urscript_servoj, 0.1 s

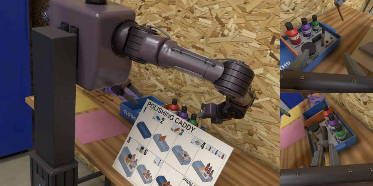R joints 70 75 -102 99 -26 37 64, 457 -220 177, 15 82 -55, 87 -37 -32, 13. L joints 65 69 -125 136 15 -19 -132, 333 45 180, 46 -70 -55, -83 -55 0, 80. Torso joints 882. Base. Camera -707 -1033 846, 64 66 -39, 74 -67 8
servoj([1.2292, 1.3141, -1.7748, 1.7277, -0.4558, 0.6543, 1.1097]) # right
rq_move(225) # right
servoj([1.1349, 1.2024, -2.1751, 2.3670, 0.2573, -0.3400, -2.2954]) # left
rq_move(70) # left
set_torso([0.882])
set_base([0.000, 0.000, 0.0000])

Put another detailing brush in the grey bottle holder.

servoj([1.2356, 1.2917, -1.8389, 1.7121, -0.3523, 0.7534, 1.0418]) # right
rq_move(255) # right
servoj([1.1359, 1.2035, -2.1748, 2.3686, 0.2560, -0.3408, -2.2947]) # left
set_base([0.000, 0.000, -0.0001])
